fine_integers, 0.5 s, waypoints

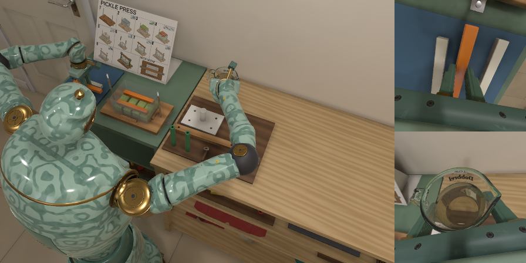R 699 -176 204, 73 36 -58, 44 -90 0, 85. L 461 408 54, -1 1 -100, -99 -16 1, 18. Base. Camera -149 -571 1123, 51 31 -81, 55 -84 2
69901,-17590,20437,-25514,-5897,-13195,8483,46092,40840,5394,23884,-20391,-156,1804,0,0,0

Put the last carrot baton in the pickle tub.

69814,-17614,20586,-25492,-5890,-13225,7462,46943,35009,20622,23969,-20290,-162,904,-1,23,0
